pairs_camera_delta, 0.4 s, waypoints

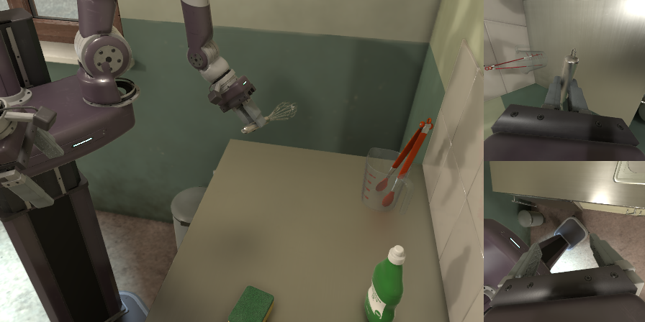R -329 24 708, 24 58 78, 11 78 -62, 94. L 39 -98 1092, 60 75 28, -68 30 66, 18. Camera 789, 0 -80 -60

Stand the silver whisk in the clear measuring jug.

R: position x=+0 y=+0 z=+0 rotation rx=+0.0 ry=+0.0 rz=-0.1 | L: position x=+37 y=-32 z=-43 rotation rx=-14.5 ry=-5.5 rz=-10.5 grip=-18
